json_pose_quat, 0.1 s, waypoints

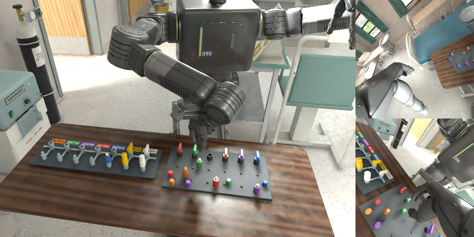R 447 -122 964, -1 -1 -100, -99 -16 1, 25, tips 14 27 124, 23 67 125, 7 67 125, -10 40 66, -22 39 60. L 354 269 1226, 0 0 -100, -100 0 0, 96, tips 15 12 123, 21 -106 124, 4 -106 125, -13 -107 122, -28 -104 102. Base. Camera 1052 -239 1476, -82 8 -57, 9 100 0
{"right": {"position": [0.447, -0.122, 0.964], "rotation": [0.004, 0.762, -0.647, -0.001], "gripper": 0.025, "thumb": [0.014, 0.027, 0.124], "index": [0.023, 0.067, 0.125], "middle": [0.007, 0.067, 0.125], "ring": [-0.010, 0.040, 0.066], "little": [-0.022, 0.039, 0.060]}, "left": {"position": [0.354, 0.269, 1.226], "rotation": [0.000, 0.708, -0.707, -0.001], "gripper": 0.096, "thumb": [0.015, 0.012, 0.123], "index": [0.021, -0.106, 0.124], "middle": [0.004, -0.106, 0.125], "ring": [-0.013, -0.107, 0.122], "little": [-0.028, -0.104, 0.102]}, "base": [0.000, 0.000, 0.000]}

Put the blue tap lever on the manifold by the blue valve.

{"right": {"position": [0.453, -0.004, 0.963], "rotation": [0.001, 0.948, -0.317, -0.001], "thumb": [0.013, 0.027, 0.124], "index": [0.024, 0.067, 0.125], "ring": [-0.010, 0.040, 0.065]}, "left": {"position": [0.354, 0.270, 1.225], "rotation": [0.000, 0.708, -0.707, 0.000]}}
